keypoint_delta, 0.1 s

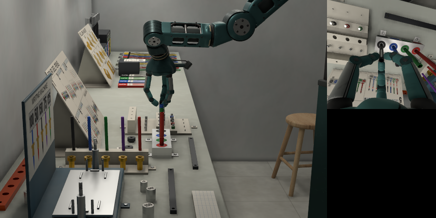R -5 429 1743, 0 100 0, -32 0 -95, 13, tips 0 -15 153, 13 8 153, -13 7 152. Base. Camera 564, 0 25 97, 100 -1 0

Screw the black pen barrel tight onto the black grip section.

R501500499481500510520500491t500496499i505503499m496503500 B500500500
